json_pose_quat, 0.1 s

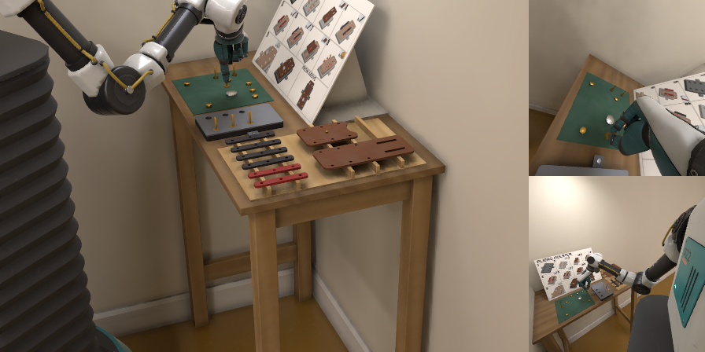R 513 -271 76, 0 0 -100, 78 63 0, 0, tips 15 35 125, 17 51 126, 6 44 71, -10 40 63, -21 39 57. Base. Camera -893 -1463 851, 69 53 -50, 60 -80 -4
{"arm": {"position": [0.513, -0.271, 0.076], "rotation": [0.000, -0.433, -0.902, 0.000], "gripper": 0.000, "thumb": [0.015, 0.035, 0.125], "index": [0.017, 0.051, 0.126], "middle": [0.006, 0.044, 0.071], "ring": [-0.010, 0.040, 0.063], "little": [-0.021, 0.039, 0.057]}, "base": [0.000, 0.000, 0.000]}

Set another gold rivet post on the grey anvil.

{"arm": {"position": [0.489, -0.323, 0.073], "rotation": [0.001, -0.448, -0.894, 0.000], "thumb": [0.017, 0.039, 0.124], "index": [0.016, 0.053, 0.125], "little": [-0.021, 0.040, 0.056]}}
